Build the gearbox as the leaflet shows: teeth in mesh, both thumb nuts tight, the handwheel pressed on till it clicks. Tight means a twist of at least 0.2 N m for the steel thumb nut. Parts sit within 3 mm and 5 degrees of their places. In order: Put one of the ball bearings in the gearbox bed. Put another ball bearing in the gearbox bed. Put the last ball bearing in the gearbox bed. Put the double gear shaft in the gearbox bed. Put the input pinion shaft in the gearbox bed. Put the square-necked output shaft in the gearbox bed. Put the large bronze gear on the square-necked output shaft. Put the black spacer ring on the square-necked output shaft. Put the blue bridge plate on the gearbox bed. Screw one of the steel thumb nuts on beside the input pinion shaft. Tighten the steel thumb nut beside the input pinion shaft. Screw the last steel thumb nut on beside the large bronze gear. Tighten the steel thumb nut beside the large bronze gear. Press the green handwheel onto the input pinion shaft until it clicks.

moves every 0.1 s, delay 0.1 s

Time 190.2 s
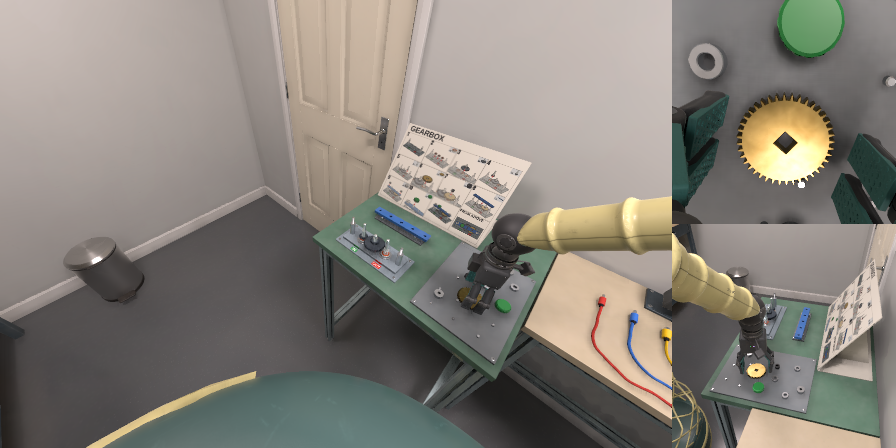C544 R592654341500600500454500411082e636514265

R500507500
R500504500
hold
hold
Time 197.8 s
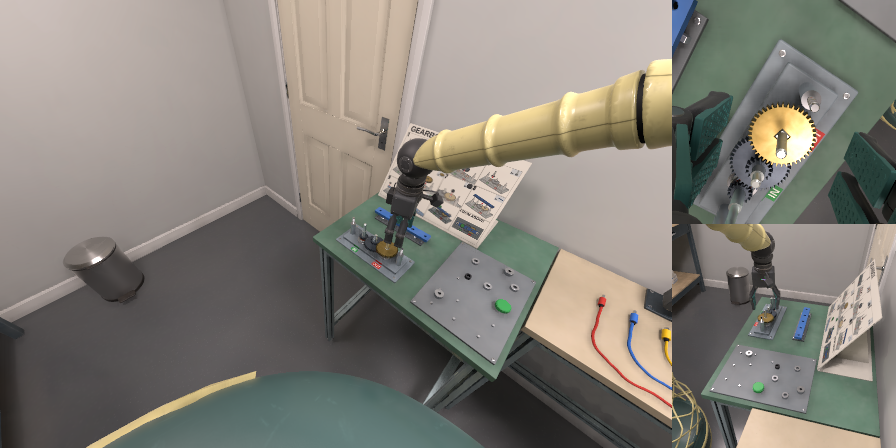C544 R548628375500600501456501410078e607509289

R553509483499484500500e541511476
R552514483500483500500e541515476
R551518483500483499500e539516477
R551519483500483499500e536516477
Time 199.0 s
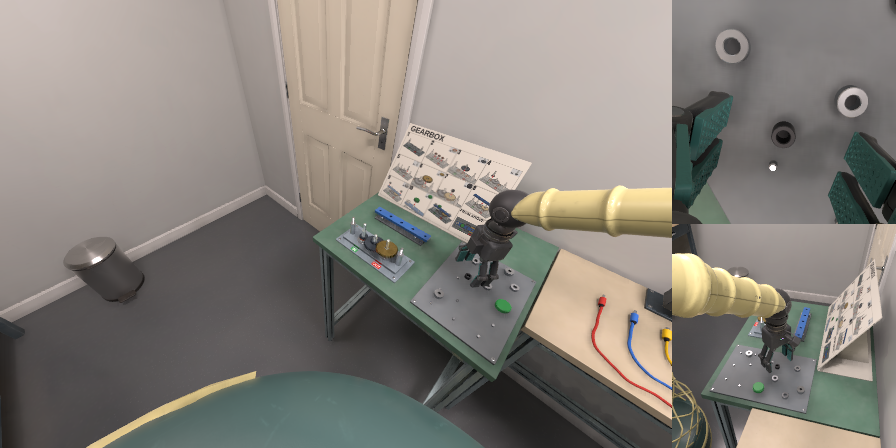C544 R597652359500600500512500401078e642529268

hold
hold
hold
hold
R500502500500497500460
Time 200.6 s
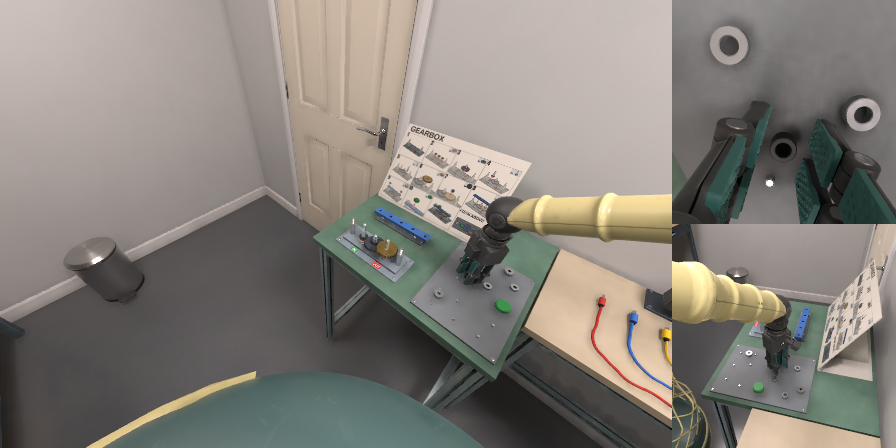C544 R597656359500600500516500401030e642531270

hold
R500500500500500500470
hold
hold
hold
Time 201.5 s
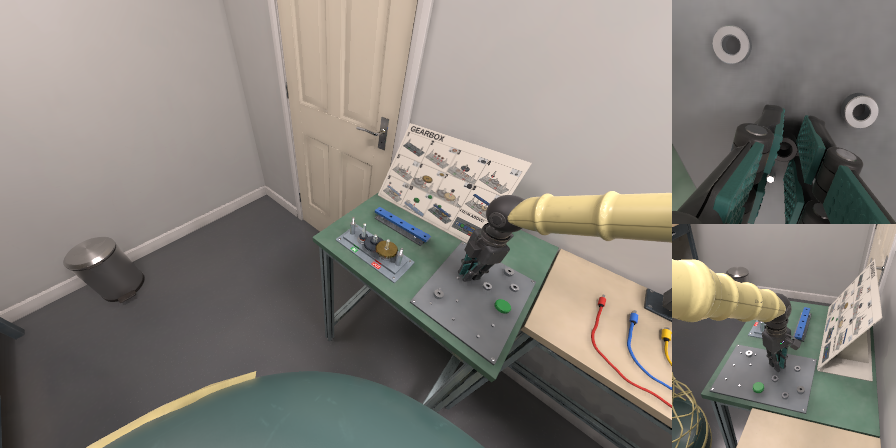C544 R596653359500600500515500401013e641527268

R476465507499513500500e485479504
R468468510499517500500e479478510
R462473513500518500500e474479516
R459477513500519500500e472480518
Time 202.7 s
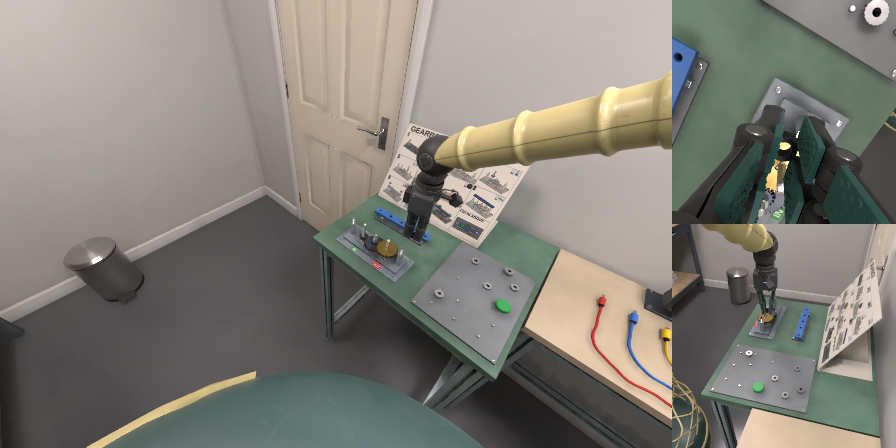C544 R548626375500600500440500420013e603506290

R471514509500512500500
R485516505501506501500
R496513501501502501500
R500508500
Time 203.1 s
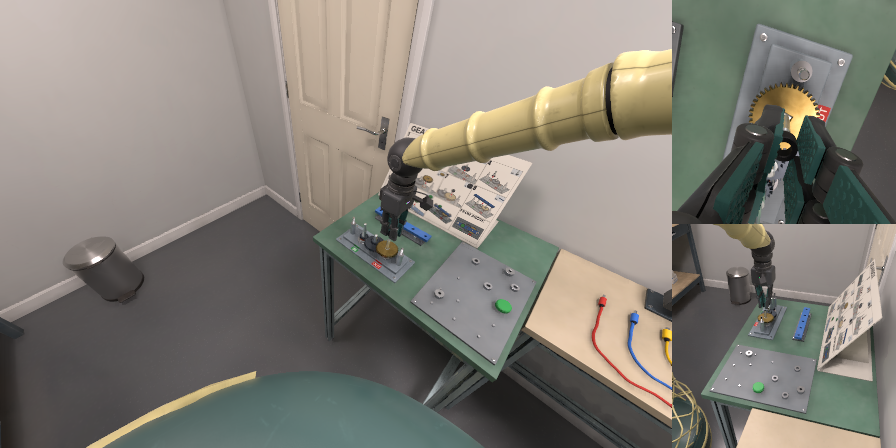C544 R538632378500600500429500429013e595508295

R500504500
hold
hold
hold
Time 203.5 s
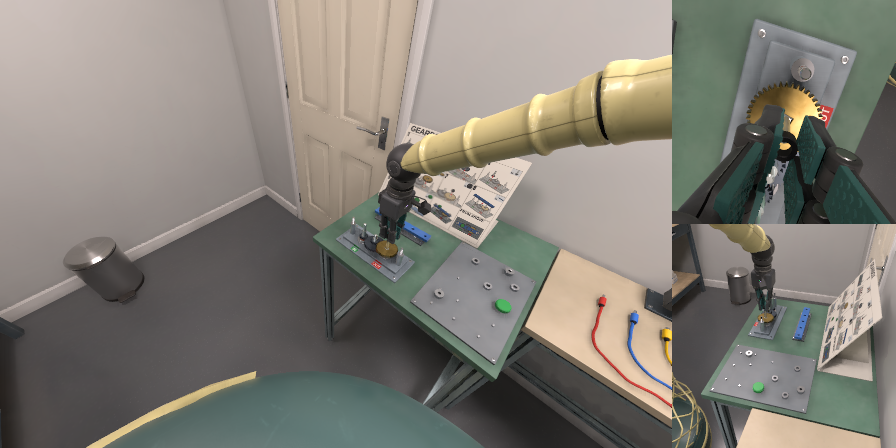C544 R538633378500600500429500429013e595508296

hold
hold
R500501500
R500502499
R500504499
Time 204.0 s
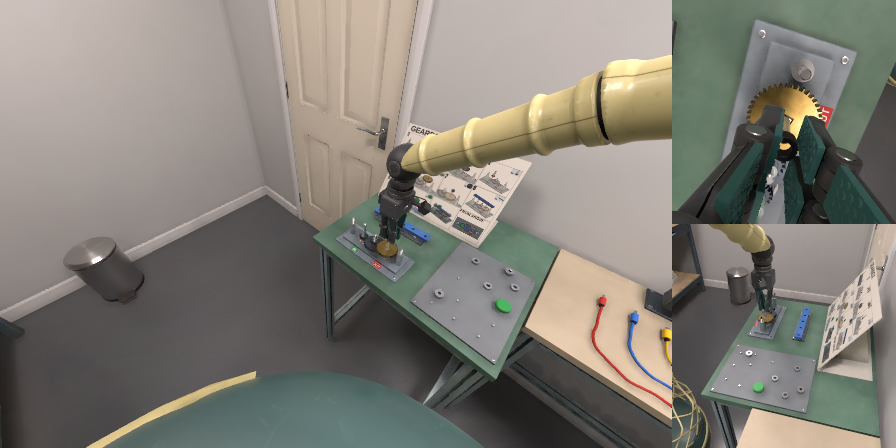C544 R538634378500600500429500429013e595509296

R500505500
R500506500
R500506500
R500506500
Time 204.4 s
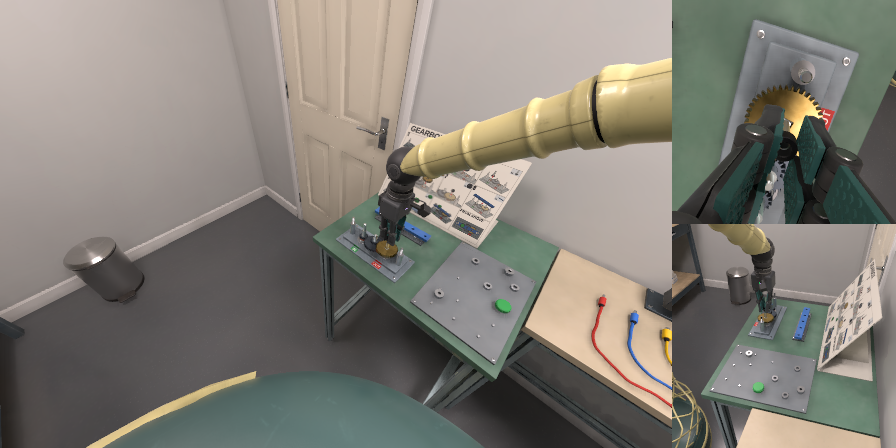C544 R538636378500600500429500429013e595510297

R500505500
R499505500
R499505500
R500506500
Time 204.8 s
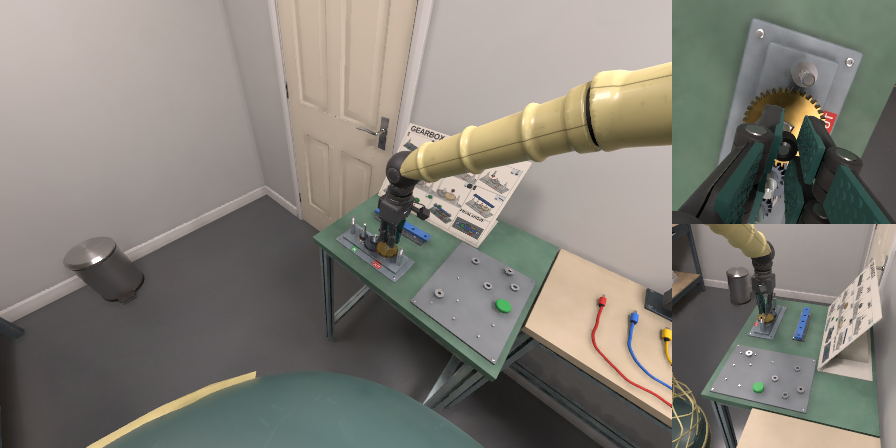C544 R538638378500600500429500429013e594511298

R500506500
R500506500
R500505500
R500505500
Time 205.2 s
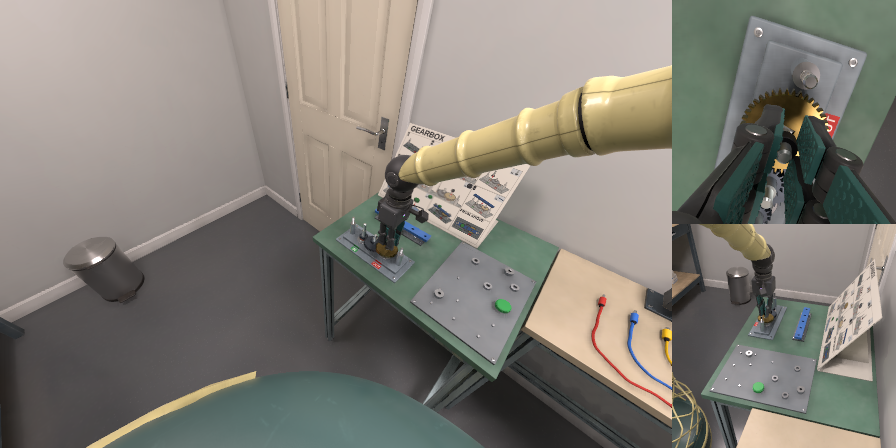C544 R538641378500600500429500429013e594512299

R500506500e501505503
R500506500e501505503
R500505500e500503502
R500503499e500502501
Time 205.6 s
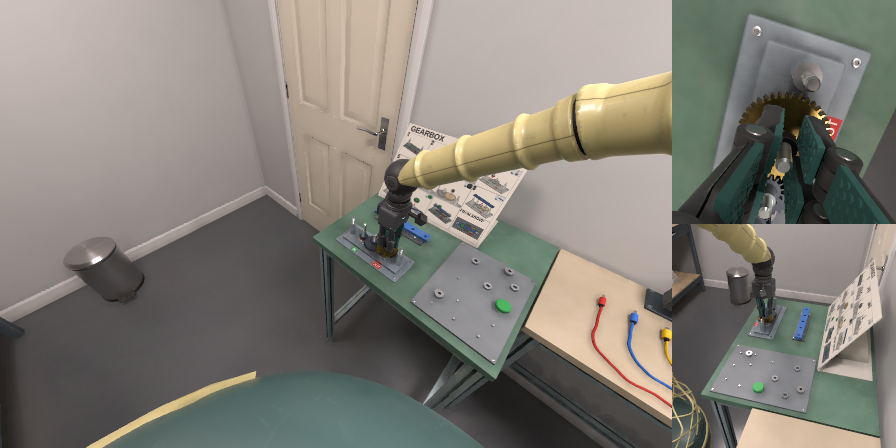C544 R538644378500600500429500429013e594514300

hold
hold
R500500500
hold
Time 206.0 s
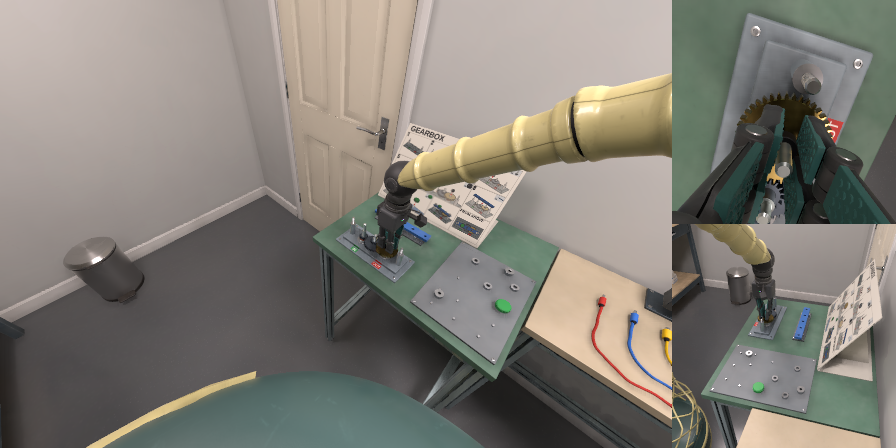C544 R538644378500600500429500429013e594514300

R500500500500500500531
hold
hold
hold
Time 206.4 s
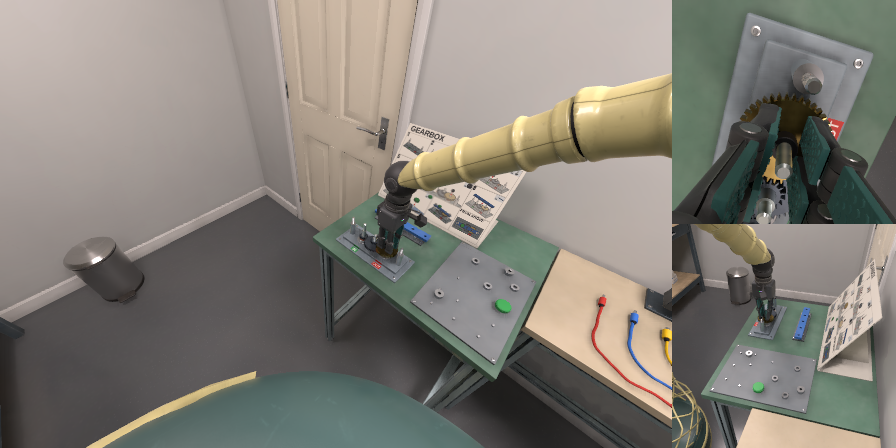C544 R538644378500600500429500429039e594514300

hold
hold
R500497500
R500491500
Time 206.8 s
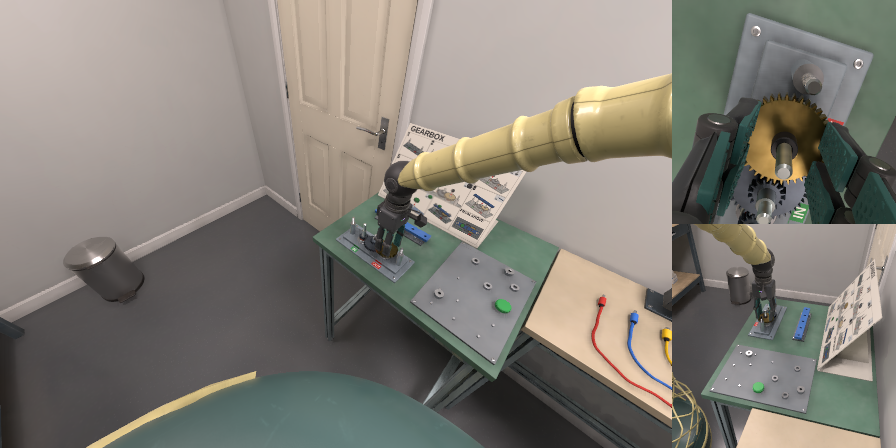C544 R538644378500600500429500429044e594514300

R500480500
R500469500
R502465505e504487490
R507469514e505495494
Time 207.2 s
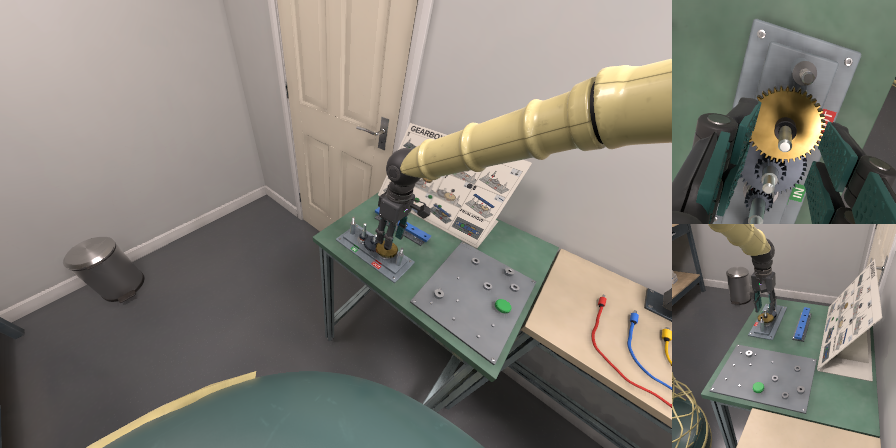C544 R538632379500600500429500429044e595508296

R514482525e504507502
R519497536e502519511
R522509542e500528518
R522516544e499533521
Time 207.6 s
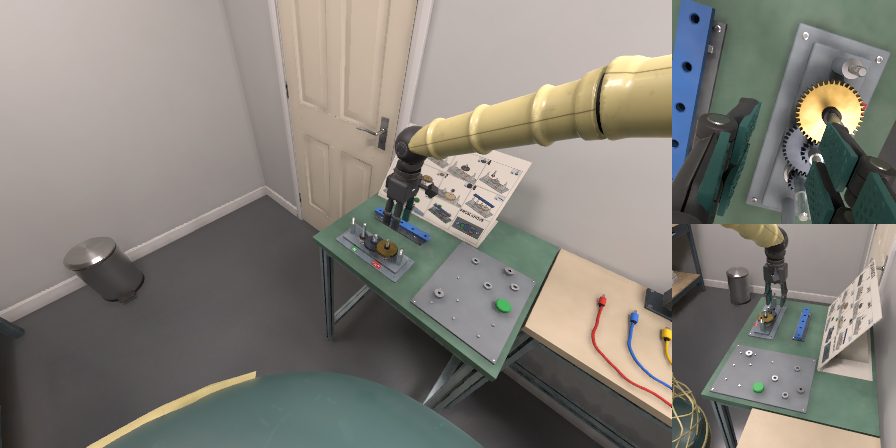C544 R546629393500600500429499429044e596515299

R522520542e497535521
R521525540501501499500e495537521
R518528534
R513529525
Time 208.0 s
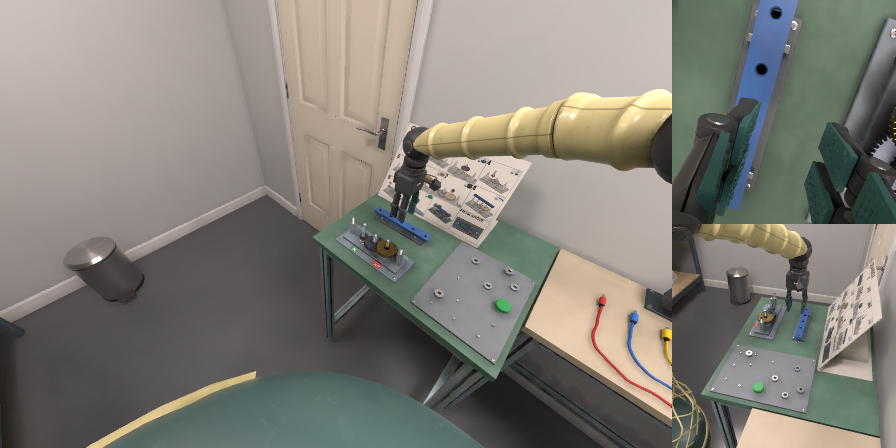C544 R555639410500600499429499430044e595531308

R508525516
R504518508
R501512502
R500506500
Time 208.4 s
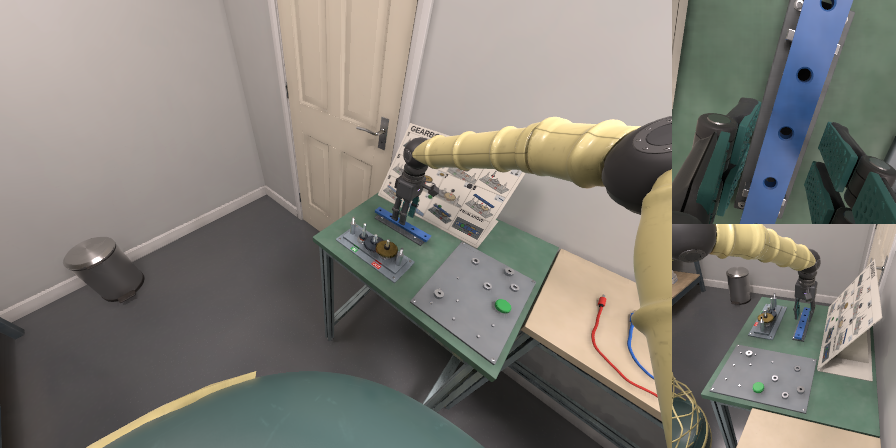C544 R557648414500600500429500430044e593538312

R500503500
R500501500500500500500
hold
hold
R500507498
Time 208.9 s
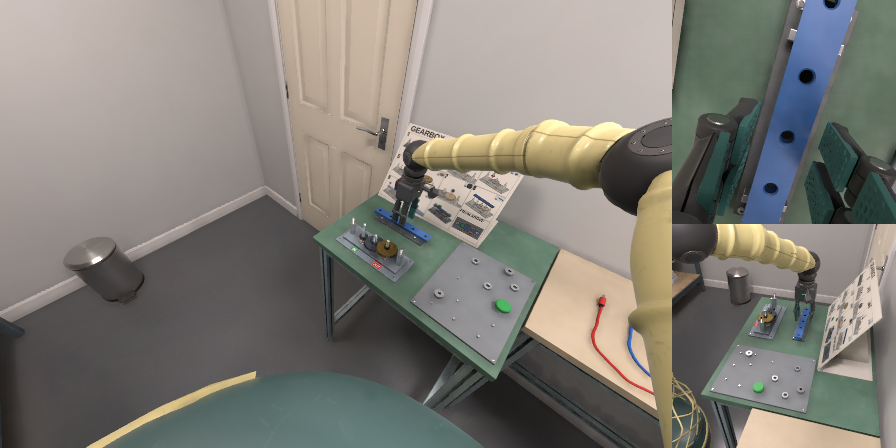C544 R557648414500600500429500430044e593538312

R501513497500499500500
R501514498
R501511499
R500506499
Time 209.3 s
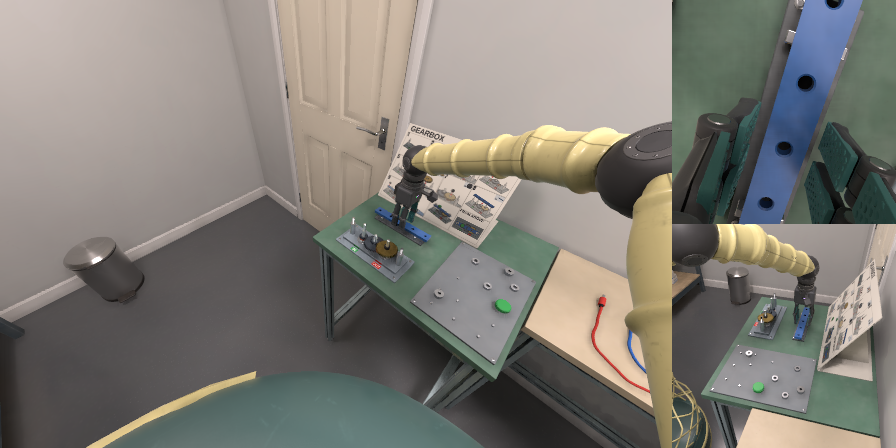C544 R557653414500600500429500429044e594541312

hold
hold
R500492500e503498498
R500485500
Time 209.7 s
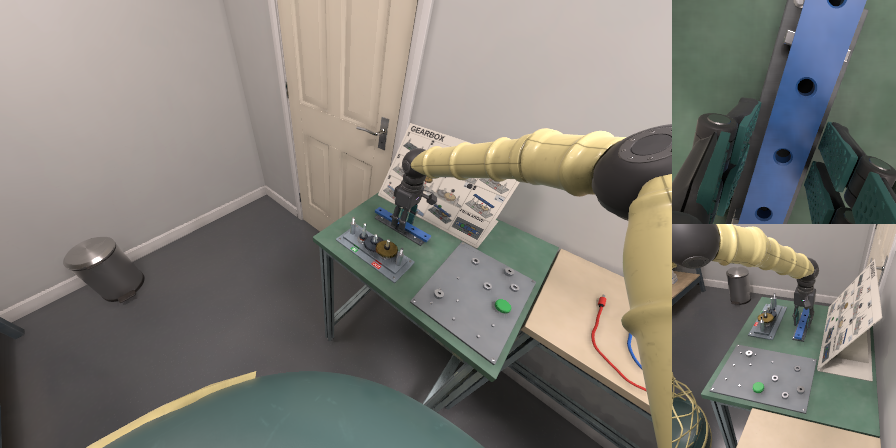C544 R557654413500600500429500429044e594541312

R500483500
R499486500
R499494500
R500501500
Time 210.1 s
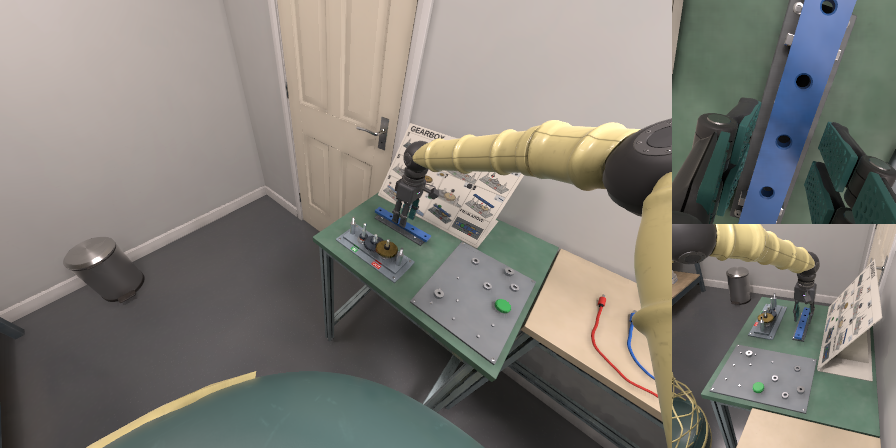C544 R558648414500600500429500429044e594538311

hold
hold
R499500500
hold
R500501500
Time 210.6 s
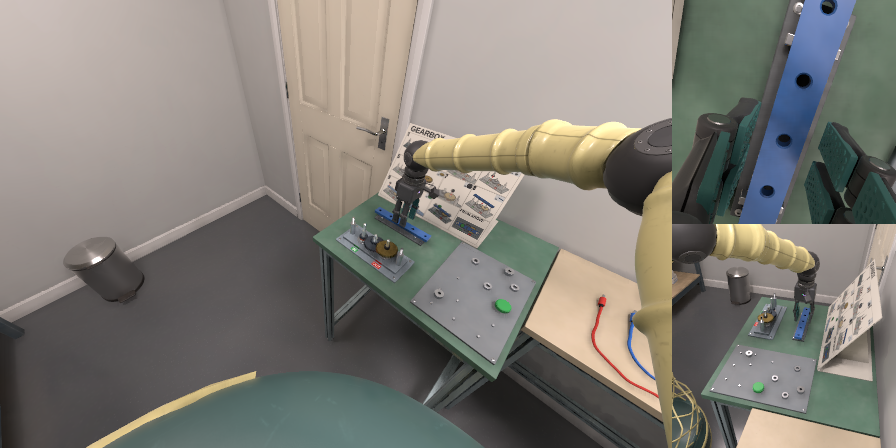C544 R557648414500600500429500429044e594538311

R500507500
R499513499
R499515499
R500511500
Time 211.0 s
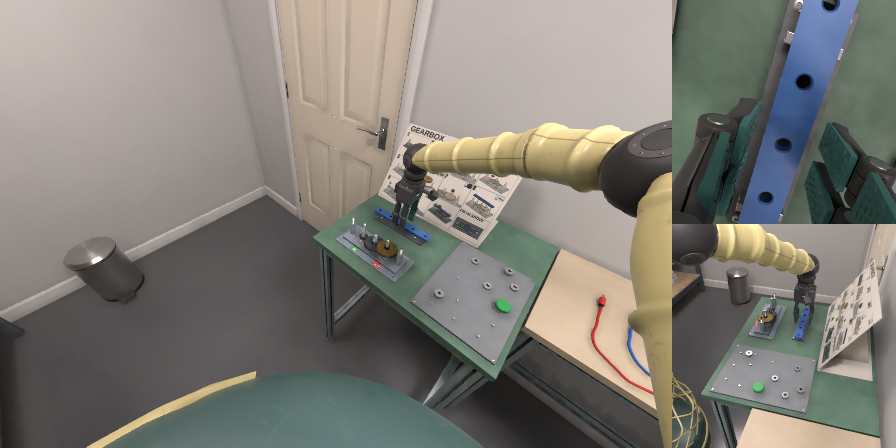C544 R557652413500600500429500429044e594540312

R501506500
hold
hold
R500499500
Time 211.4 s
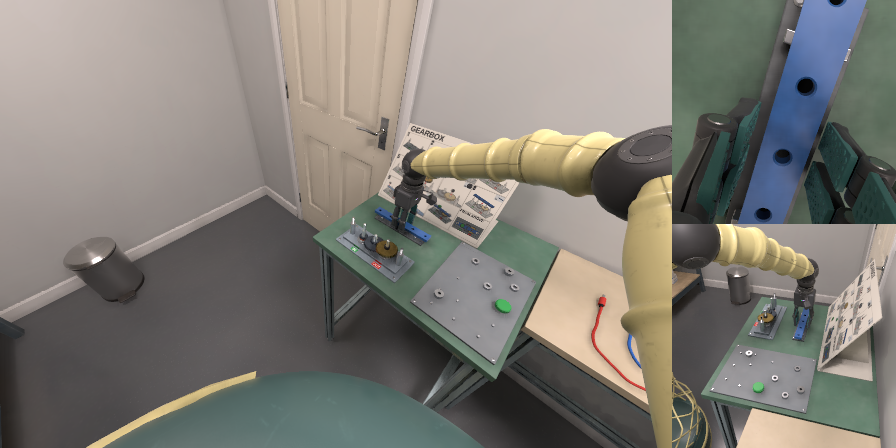C544 R557654413500600500429500429044e594541313

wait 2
R500500500500501500460
R500500500500501500460
R500500500500500500460
R500499500500500500468
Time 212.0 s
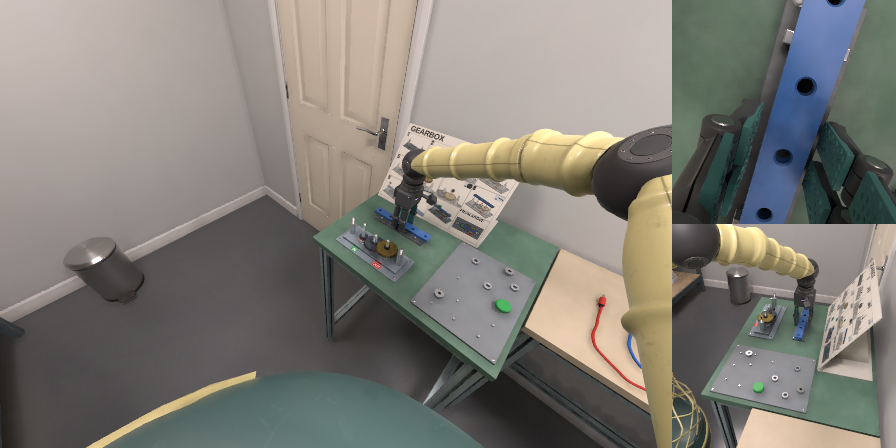C544 R557654413500600500429500430030e594541313

hold
hold
R499496500
R499489499
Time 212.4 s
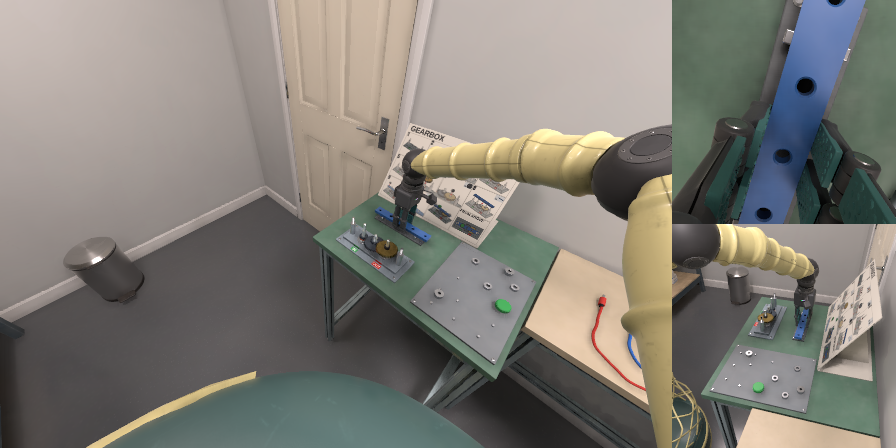C544 R557654413500600500429500430030e593541312

R495479495e504486493
R489469488
R480466479
R471468472
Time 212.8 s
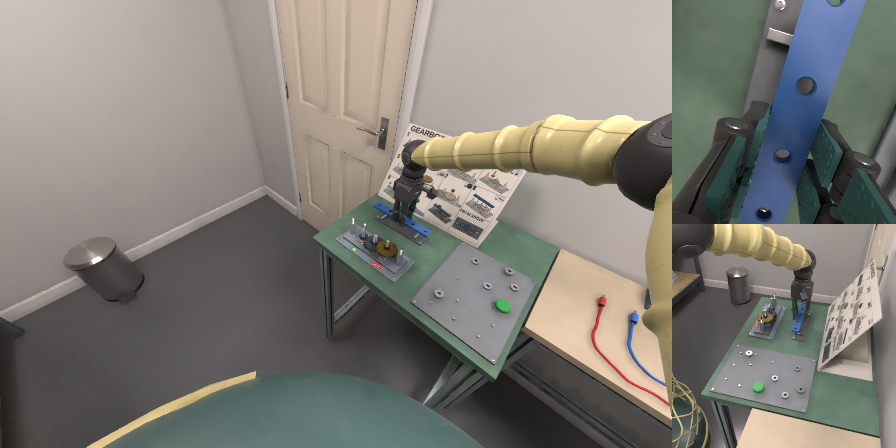C544 R553643409500600500429500430030e594531309

R465474466e496466486
R463479464e495469487
R465484465e493472488
R467488468e491476490
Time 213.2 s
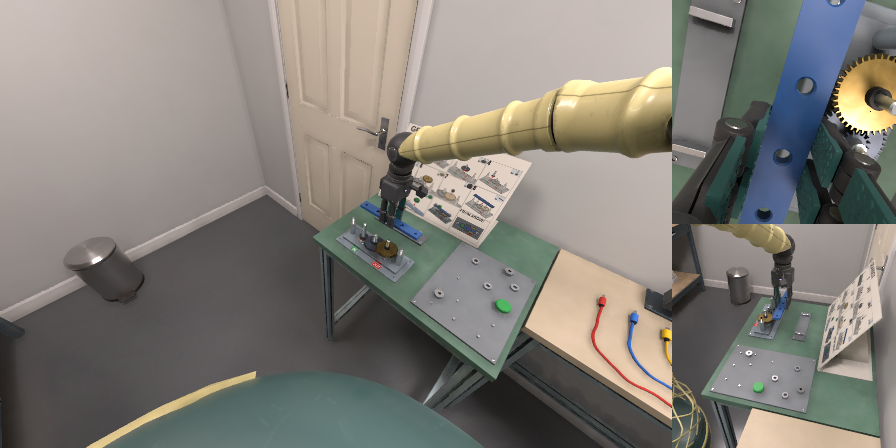C544 R538634394501600500429501430030e591517303

R473495475e493484493
R483502484
R493505492500500501500
R498505498
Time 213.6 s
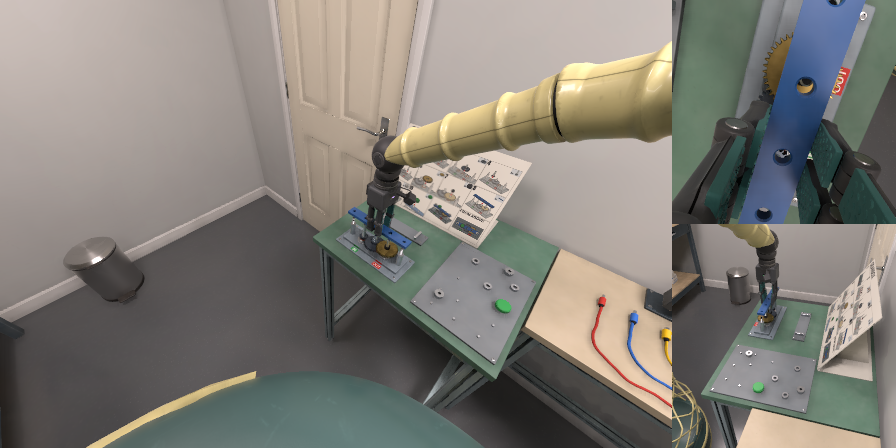C544 R530633386500600500429500430030e588512301

R499503499
hold
hold
hold
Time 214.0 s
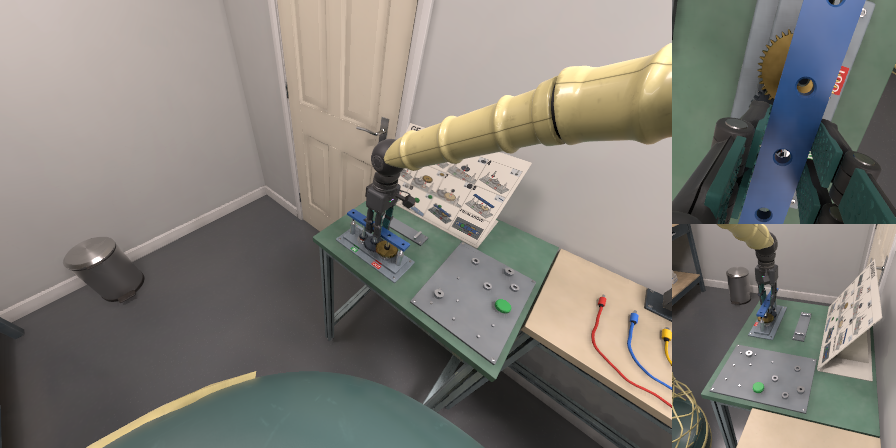C544 R530634386500600500429500430030e588512302

hold
R501501499
R501502499500499500500
R500504499
R500504500
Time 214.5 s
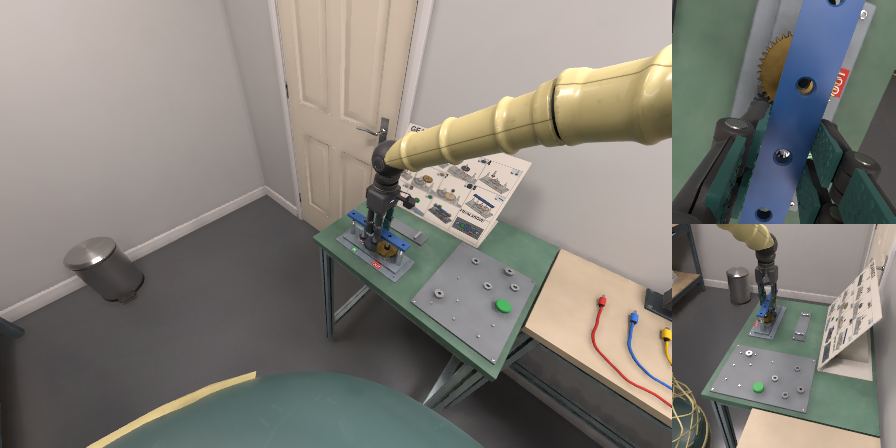C544 R530635386500600500429500429030e588513302

R500505500
R500505500
R500505500
R500505500
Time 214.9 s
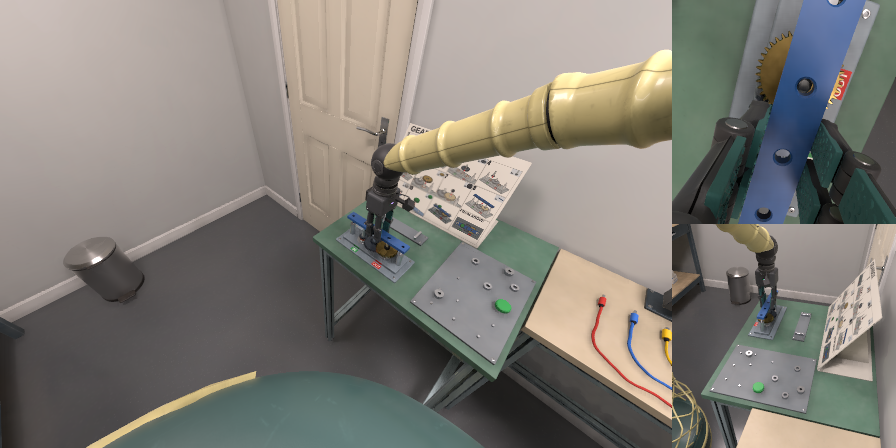C544 R530638386500600500429500429030e588514303

R500505499
R500505499
R500505500
R500505500
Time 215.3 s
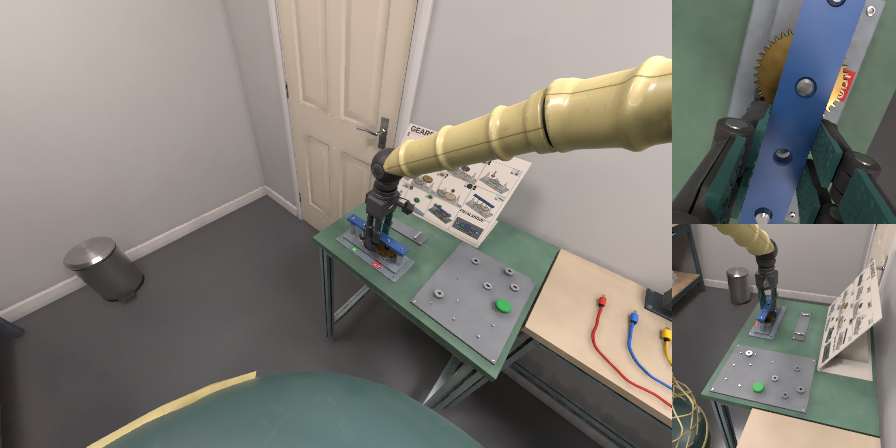C544 R530640386500600501429500429030e588515304

R500505500
R500504500
R500504500
R500504499
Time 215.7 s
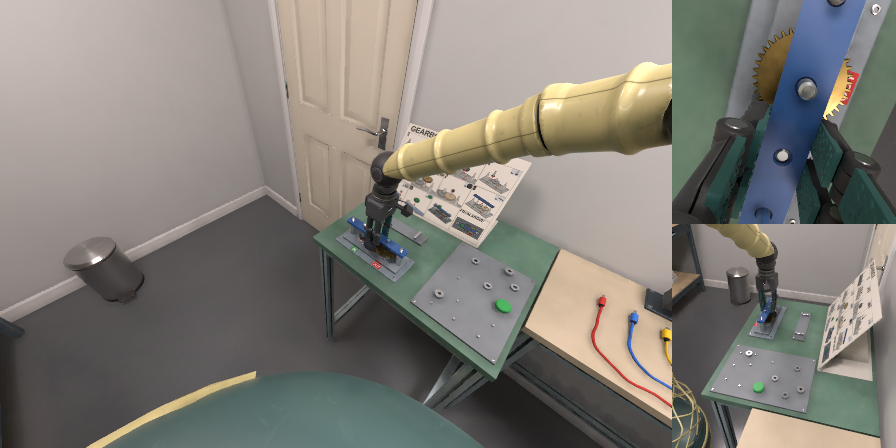C544 R530642386500600500429500429030e587516304

hold
hold
R500501500500500500515
R500501500500500500508
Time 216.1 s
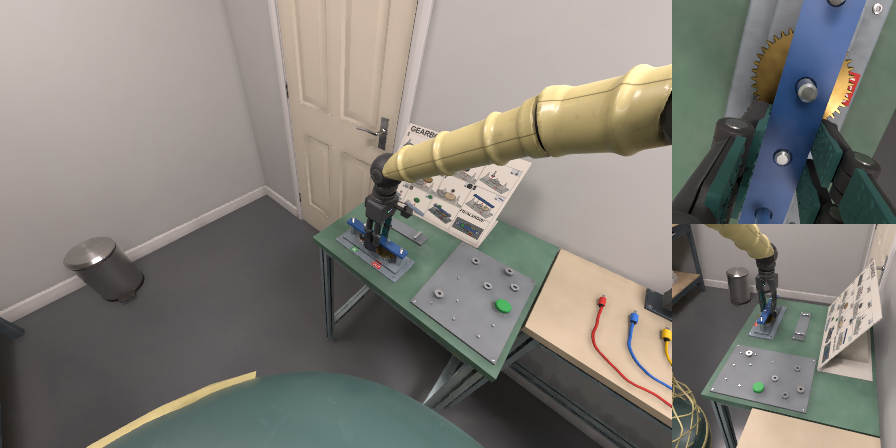C544 R530643386500600500429500429032e587516305

hold
hold
R500498499
R500492499e504499498
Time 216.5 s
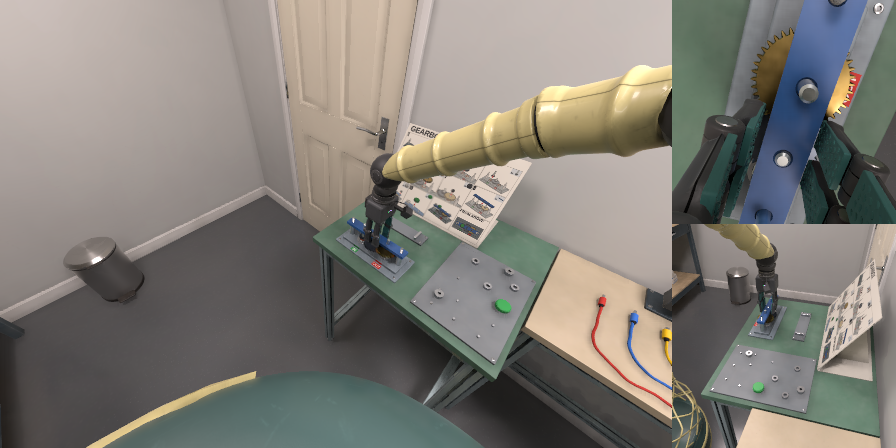C544 R530643386500600500429500429038e587516305

R500484500
R501473499500499500500
R502465497500496500500
R505468493500491500500
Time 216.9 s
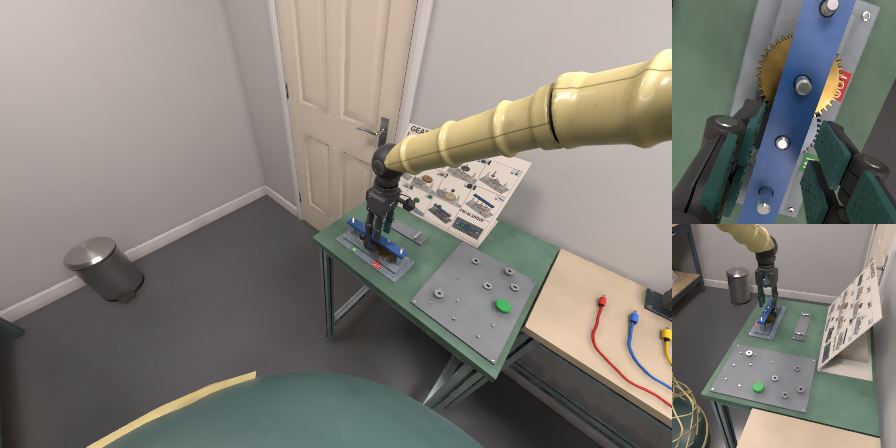C544 R531633385500600501431500428038e589511300

R511479489500487500500
R515488486500484500500e523497486
R516494483499482500500e526501487
R516498481499481500500e525502487
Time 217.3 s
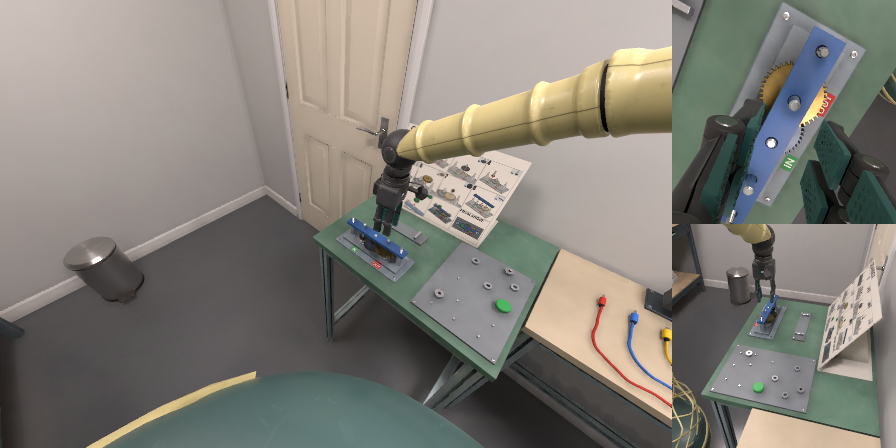C544 R536626379500600500449500414038e598509294

R517500482500481500500e524502487
R517502482500482499500e523503487
R517503482500482499500
R517504483500481500500
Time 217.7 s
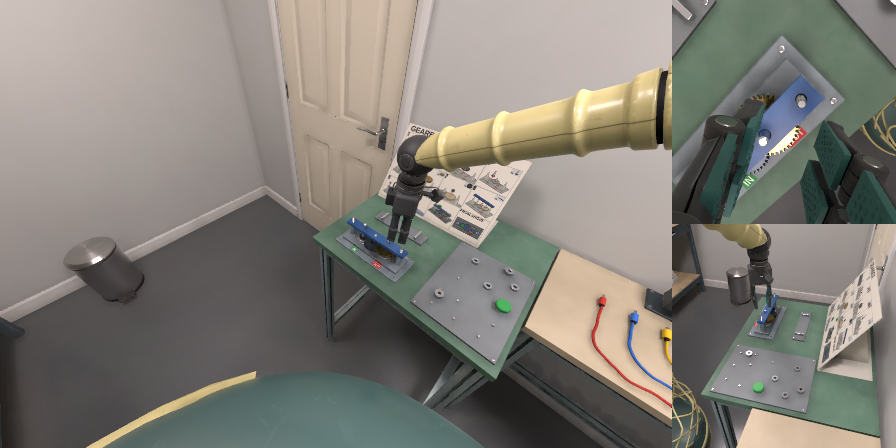C544 R544626372500600501476501403038e608509288

R517505483499481500500
R517506482499481500500
R516507482500481500500
R516507483500482499500e522508488
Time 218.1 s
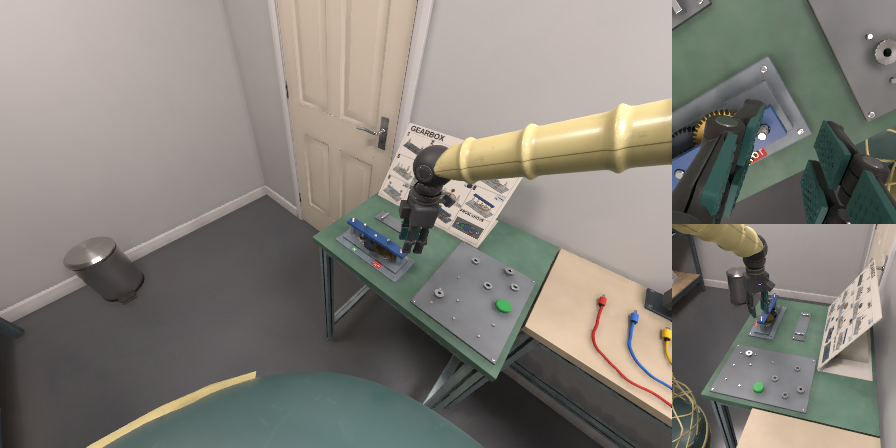C544 R551629364499600500505500400038e618512282

R516507483500482499500
R516508483500481500500
R516509483499481500500
R516509483499482500500
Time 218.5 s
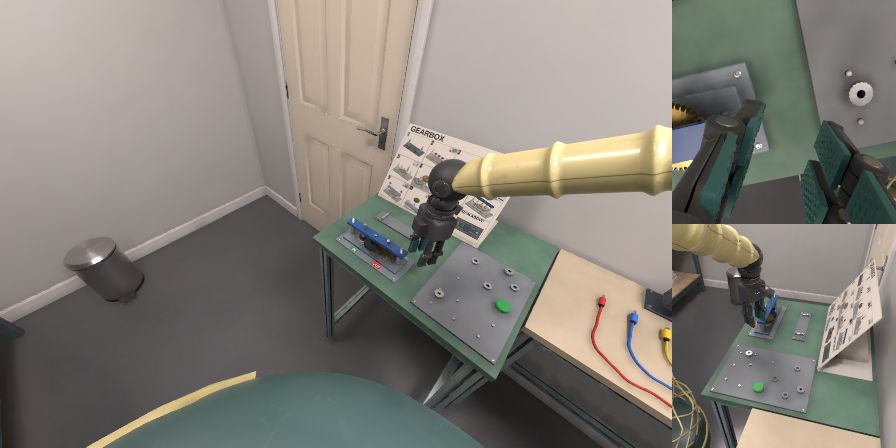C544 R558633356500600500532500405038e627516277

R515510484500482500500e519510487
R515511484500481499500e518510487
R515512484500481499500e517511488
R513514485500481500500
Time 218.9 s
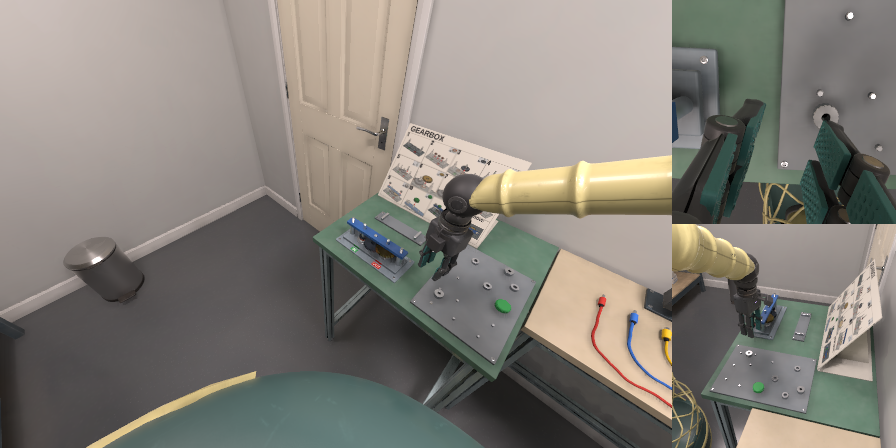C544 R564637349500600500558500418038e635520271

R512516487500482500500
R511519488500483500500
R509520491500485499500
R506519494500490499500e507513500
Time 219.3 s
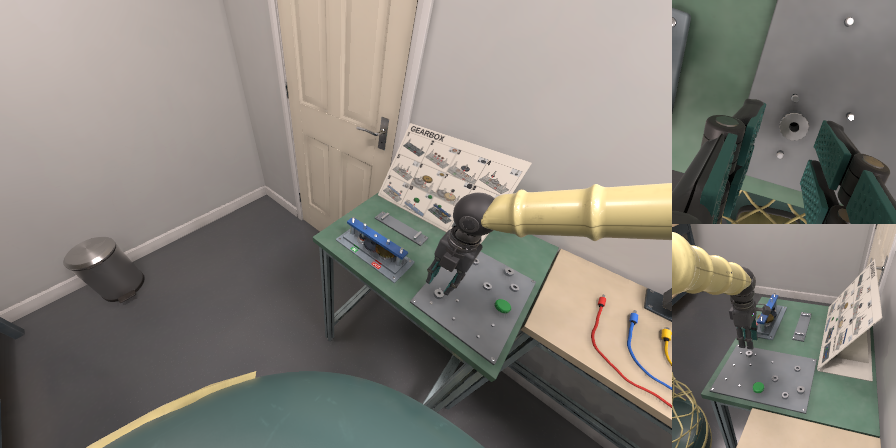C544 R569645344500600500577500436038e640525269

R503515497500494500500
R501511499
R500506500
R499502500
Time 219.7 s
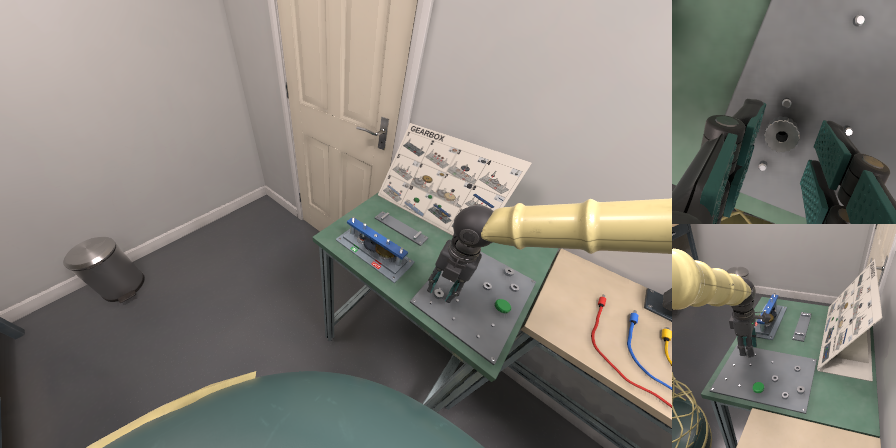C544 R570651343500600500580500440038e641529269

hold
hold
hold
R499505500
R499511501
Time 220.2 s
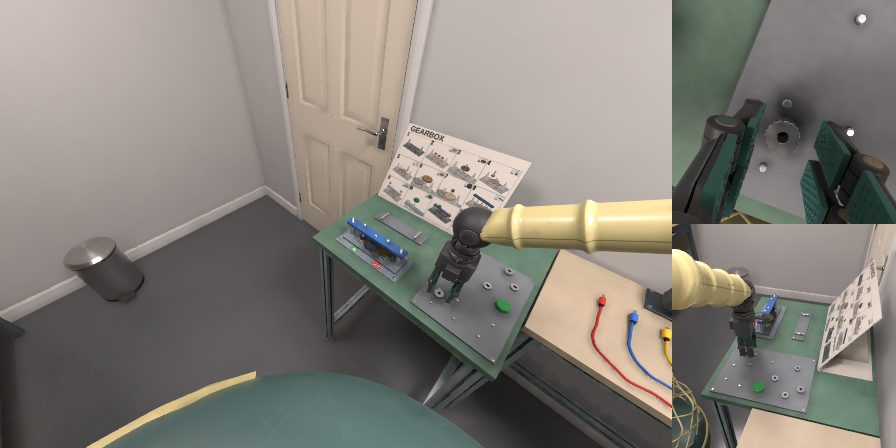C544 R570651343500600500580500440038e641529270

R500512501
R500509500
hold
R499501500
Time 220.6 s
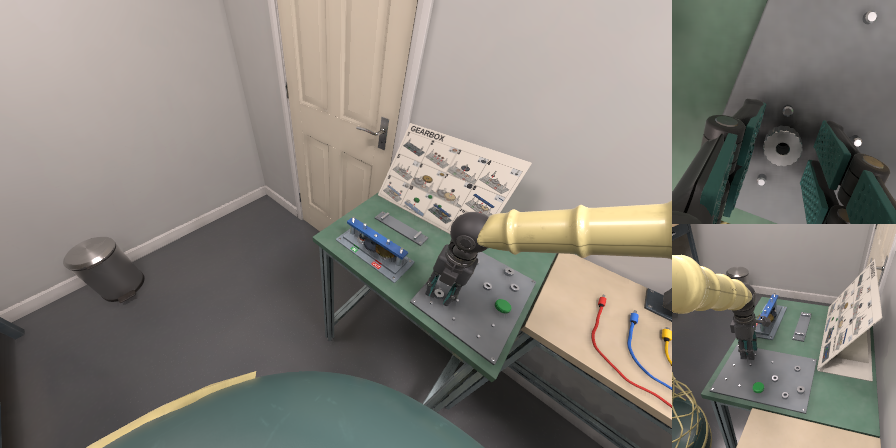C544 R570655343500600500580500440038e641531271

hold
hold
R500500500500500500462
hold
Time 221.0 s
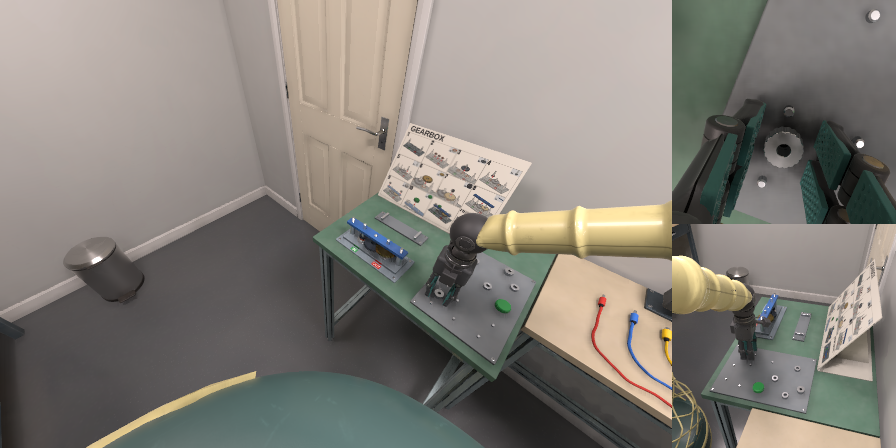C544 R570655344500600500580500440038e641531271

hold
hold
R500499500
R500493500
